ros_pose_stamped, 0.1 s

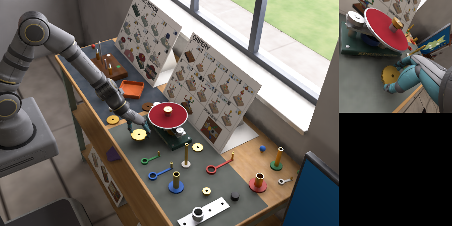R 463 -154 40, 0 0 -100, 60 -80 0, 53, tips 13 11 105, 20 78 107, 5 75 105. Base. Camera 41 -1087 1043, 38 64 -66, 86 -52 0
pose: {position: {x: 0.4632, y: -0.1540, z: 0.0403}, orientation: {x: -0.948, y: -0.317, z: 0.000, w: 0.000}}
gripper: {position: 0.0534}
thumb: {thumb_x: 0.0134, thumb_y: 0.0106, thumb_z: 0.1047}
index: {index_x: 0.0199, index_y: 0.0782, index_z: 0.1071}
middle: {middle_x: 0.0055, middle_y: 0.0752, middle_z: 0.1054}
base: {forward: 0.0000, left: 0.0000, turn_left: 0.000}

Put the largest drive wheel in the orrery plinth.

pose: {position: {x: 0.4499, y: -0.1237, z: 0.0969}, orientation: {x: -0.940, y: -0.342, z: 0.000, w: 0.000}}
gripper: {position: 0.0387}
thumb: {thumb_x: 0.0131, thumb_y: 0.0222, thumb_z: 0.1035}
index: {index_x: 0.0199, index_y: 0.0773, index_z: 0.1068}
middle: {middle_x: 0.0055, middle_y: 0.0640, middle_z: 0.1042}
base: {forward: 0.0001, left: 0.0001, turn_left: 0.001}
